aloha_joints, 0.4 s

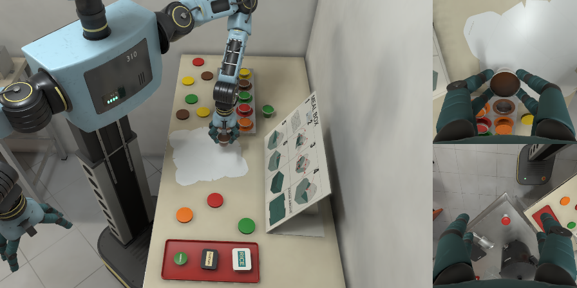R joints 85 114 -72 139 101 -97 -64, 269 -392 373, 0 0 -100, 0 100 0, 112, tips 19 -66 131, 19 66 131, -19 66 131, -19 -66 131. L joints 42 86 -99 135 41 -55 104, 219 300 87, 1 0 -100, -77 -64 0, 34, tips 19 25 131, 19 -26 131, -19 -26 131, -19 26 131. Torso joints 896. Base. Camera 805 -406 1134, -43 48 -76, 75 66 0
[0.736, 1.509, -1.735, 2.348, 0.707, -0.960, 1.819, 0.31, 0.019, 0.025, 0.131, 0.019, -0.026, 0.131, -0.019, -0.026, 0.131, -0.019, 0.026, 0.131, 1.483, 1.988, -1.263, 2.419, 1.766, -1.695, -1.123, 1.00, 0.019, -0.066, 0.131, 0.019, 0.066, 0.131, -0.019, 0.066, 0.131, -0.019, -0.066, 0.131, 0.896, 0.000, 0.000, 0.000]

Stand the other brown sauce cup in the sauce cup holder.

[0.613, 1.808, -1.822, 2.312, 0.641, -0.634, 1.656, 0.18, 0.019, 0.021, 0.130, 0.019, -0.019, 0.129, -0.019, -0.018, 0.129, -0.019, 0.018, 0.130, 1.483, 1.988, -1.262, 2.419, 1.765, -1.695, -1.122, 1.00, 0.019, -0.066, 0.131, 0.019, 0.066, 0.131, -0.019, 0.066, 0.131, -0.019, -0.066, 0.131, 0.896, 0.000, 0.000, 0.000]
